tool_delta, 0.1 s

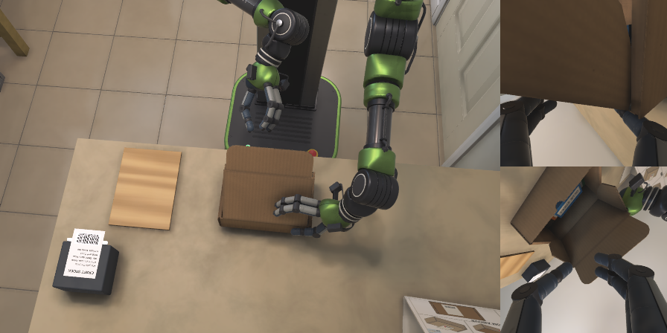R 2 998 506, -9 29 -95, 74 -63 -26, 32, tips 0 -25 146, 12 24 146, -12 24 147. L 72 1088 298, -88 47 2, 43 83 -35, 79, tips 0 49 145, 12 -47 147, -12 -47 146. Base. Camera 1193, -2 93 37, 100 2 0

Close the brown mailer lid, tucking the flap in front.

R497523505501506517499t500500500i500499500m500499500 L500500500t500500500i500500500m500500500 B500500500
